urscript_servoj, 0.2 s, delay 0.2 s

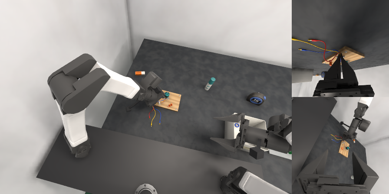R joints -24 -19 144 65 30 34, 223 -198 208, 27 83 -49, 80 10 60, 75. L joints 37 21 127 -2 83 -10, 369 50 26, 37 -43 -82, 76 65 0, 2. Camera 19 15 709, 48 11 -87, 22 -97 0
servoj([-0.4191, -0.3296, 2.5200, 1.1401, 0.5230, 0.5966]) # right
rq_move(0) # right
servoj([0.6477, 0.3642, 2.2147, -0.0359, 1.4490, -0.1784]) # left
rq_move(249) # left

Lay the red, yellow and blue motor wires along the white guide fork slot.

servoj([0.6492, 0.3639, 2.2133, -0.0361, 1.4531, -0.1753]) # left
rq_move(201) # left
